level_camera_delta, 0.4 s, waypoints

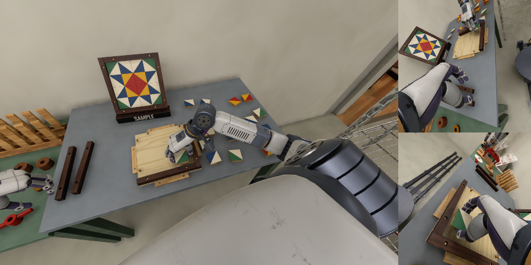R -75 572 314, 0 100 0, -96 0 -29, 49, tips 15 14 124, 24 79 126, 6 79 125, -10 42 56, -22 42 51. L -466 471 126, 0 100 0, -65 -1 -76, 38, tips 15 -20 125, 24 -74 125, 6 -73 125, -10 -40 66, -21 -39 59. Base. Head -35 52. Camera 1433, 0 79 61, 100 0 0

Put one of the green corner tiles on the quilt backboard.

R500511501500500500485t501514499i500493500m500493499r500499501l500500500 L500500501t500500500r500500500l500500500 B500500500 E500500
